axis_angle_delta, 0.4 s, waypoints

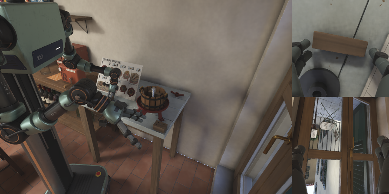R 554 -263 325, 78 -5 -62, 0 100 -8, 126, tips 0 -75 146, 12 74 147, -12 74 147. L 259 387 32, -25 6 -97, 15 99 3, 107, tips 0 63 146, 12 -62 147, -12 -61 147. Base. Camera 594 -681 730, -4 85 -53, 100 6 2

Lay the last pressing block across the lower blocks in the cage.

right position: 0.0 0.0 0.0; rotation: -0.89 -0.45 -0.04 0.1; thumb: 0.0 0.0 0.0
left position: -0.1 0.0 -0.3; rotation: 0.19 -0.79 -0.59 0.1; gripper: 9.7; thumb: 0.0 -0.7 0.0; index: 0.0 0.9 0.1; middle: 0.0 0.0 0.0
base: 0.0 0.0 0.0
